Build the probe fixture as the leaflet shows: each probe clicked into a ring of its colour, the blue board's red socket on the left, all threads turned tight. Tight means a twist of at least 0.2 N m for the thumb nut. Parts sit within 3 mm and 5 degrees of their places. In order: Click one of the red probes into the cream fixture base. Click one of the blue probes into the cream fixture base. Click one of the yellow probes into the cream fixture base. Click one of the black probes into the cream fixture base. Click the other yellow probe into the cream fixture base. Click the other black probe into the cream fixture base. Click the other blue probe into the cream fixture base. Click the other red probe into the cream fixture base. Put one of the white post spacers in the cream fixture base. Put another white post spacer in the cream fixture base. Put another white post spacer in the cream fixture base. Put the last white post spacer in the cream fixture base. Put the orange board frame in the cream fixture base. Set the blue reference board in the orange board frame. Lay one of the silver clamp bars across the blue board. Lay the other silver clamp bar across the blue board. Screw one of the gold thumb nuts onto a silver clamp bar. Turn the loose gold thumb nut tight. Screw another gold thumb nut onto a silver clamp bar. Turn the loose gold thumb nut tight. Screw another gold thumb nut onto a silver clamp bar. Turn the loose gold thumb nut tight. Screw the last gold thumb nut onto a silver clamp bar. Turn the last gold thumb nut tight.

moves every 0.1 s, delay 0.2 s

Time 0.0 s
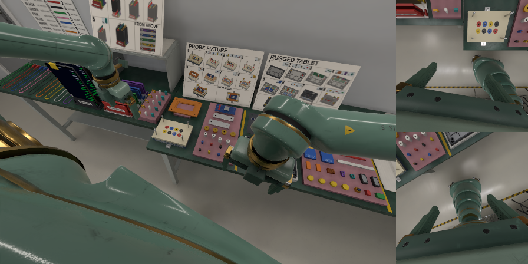C555 R532602282500600499587500450110e601542263 L433609351500600501587500451110e386522306 E530554

hold
B501502503
B503506512
B506512524
L498501501 B508518536
R498500501 B511523548
B513528559
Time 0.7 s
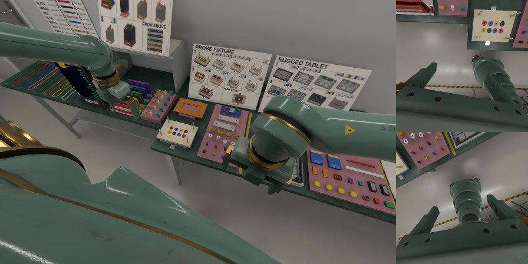C555 R531602283500600499587500450110e601542263 L433609351500600501587500451110e386522306 E530554

B514533567
B515537572
B517539577
L499500500 B517540580
B517541582
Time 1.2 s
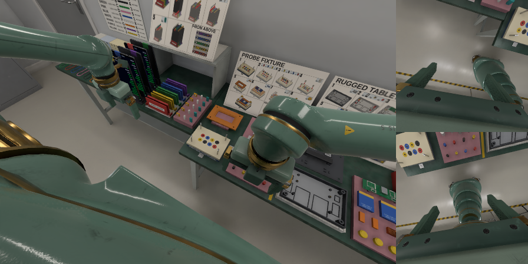C555 R532602282500600499587500450110e601542263 L433609351500600501587500451110e386522306 E530554

B517539579
B516538576
B515535570
B514532563
B512527555
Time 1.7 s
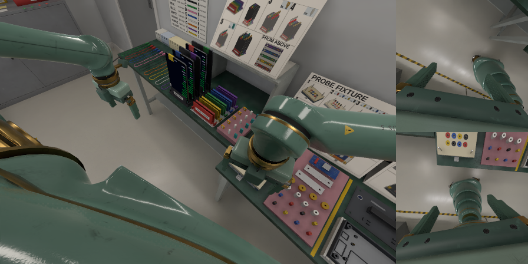C555 R532602282500600499587499450110e601542263 L433609351500600501587500451110e386522306 E530554

B510522544
B508516532
B505509519
hold
hold
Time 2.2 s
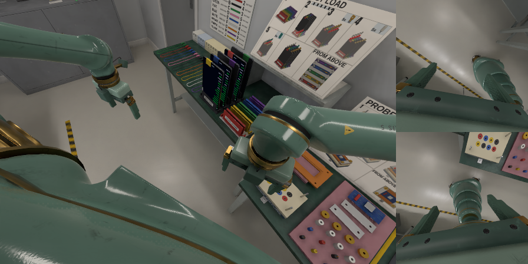C555 R532602282500600499587499450110e602542262 L433609351501600501587500451110e387522306 E530554

hold
hold
hold
hold
hold
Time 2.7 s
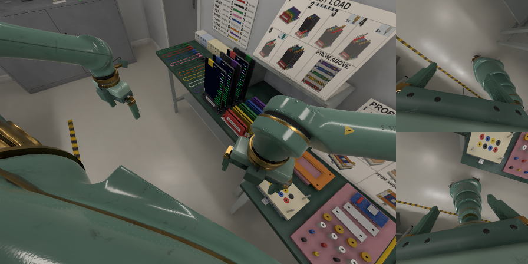C555 R532602282500600499587500450110e601542263 L433609351500600501587500451110e386522306 E530554

hold
R499500499500501501500
R497500498499503502500
R496500497497506504500e503502498
R494499496496510507500e504503496
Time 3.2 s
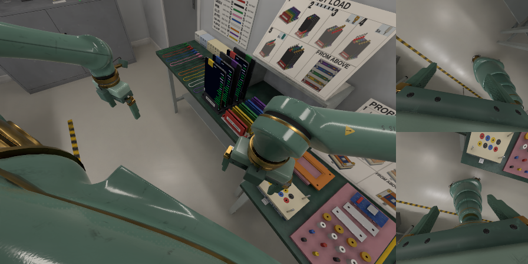C555 R531602282499600499586501448110e601543263 L433609351500600501587500451110e386522306 E530554

R491498495495513509500e507505494
R488497493493516511500e508506493
R486496493491519513500e510509491
R485494493489523515500e512511488
R483491493486527517500e513512486
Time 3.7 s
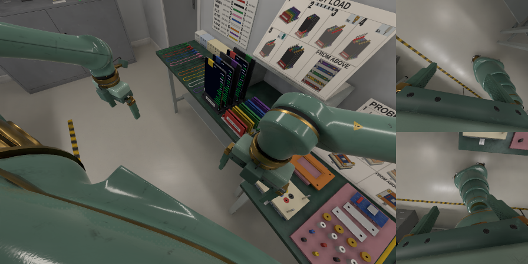C555 R526601279481598491569507428110e605545260 L433609351500600501587500451110e386522306 E530554

R481487495483530519500e513513485
R480482497480532520500e514514483
R480477500476535522500e514516481
R480471504472537525500e515517478
R482466508467538527500e514519476
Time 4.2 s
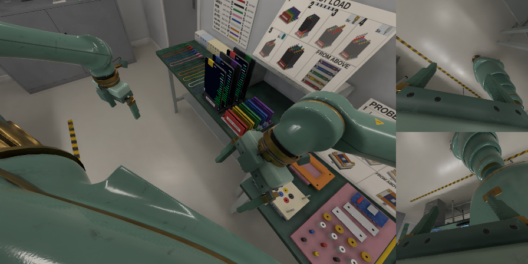C555 R516593277443580482520493402110e611552252 L433609351500600501587500451110e386522306 E530554

R486462513463538529500e512520475
R491460519460536531500e511521475
R498461526459535533500e509522475
R507464533457534533500e507522475
R519469541454534534500e506521473
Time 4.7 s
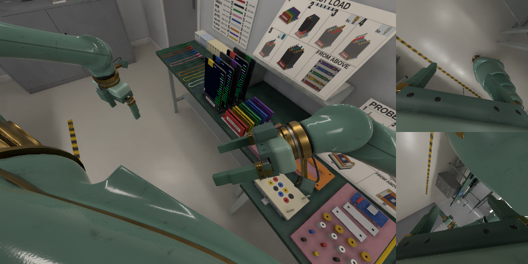C555 R510574286405531497479430431110e617561240 L433609351500600501587500451110e386522306 E530554

R531479548453534535500e505520472
R543492552451534535500e505519471
R554507552449534536500e504519470
R564522549448534536500
R571536542448535536500
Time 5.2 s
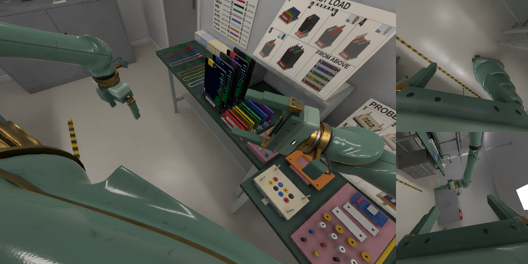C555 R527566310413492549518403516110e620570227 L433609351500600501587500451110e386522306 E530554

R575547532449536536500
R578555519450538535500
R576559505453538533500
R571560491455537530500
R563559478459536528500
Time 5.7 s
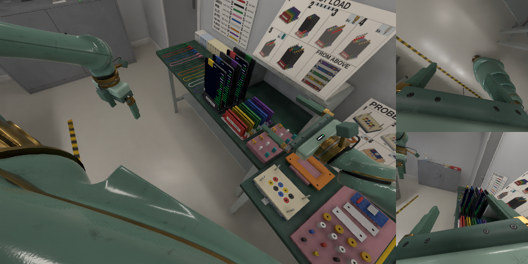C555 R565591324460518590586472543110e621574211 L433609351500600501587500451110e386522306 E530554

R555557467461535525500e501501477
R547555457463534522500e500501478
R538549449465531519500e501498480
R531543444466530517500e502497482
R524536443469527514500e502496484
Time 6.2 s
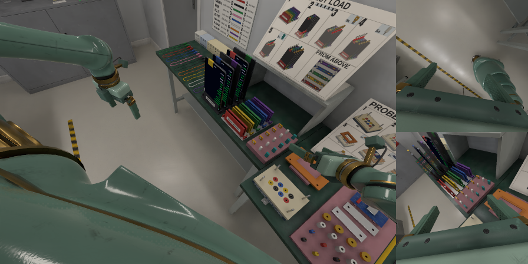C555 R592619307494568573595526484110e622574200 L433609351500600501587500451110e386522306 E530554

R519529443471525511500e501496485
R515522444474522509500e501495486
R511516447476520507500e501496488
R508512451478517506500e501496490
R506508457481514504500e500496492
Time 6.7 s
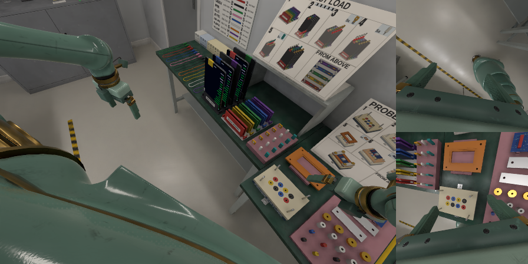C555 R602633278501594533571522434110e623571191 L433609351500600501587500451110e386522306 E530554

R505504462483511503500e500496493
R504502468486509502500e500497494
R503501474489507501500e500498495
R502500480491506501500e500499497
R501499486493504501500
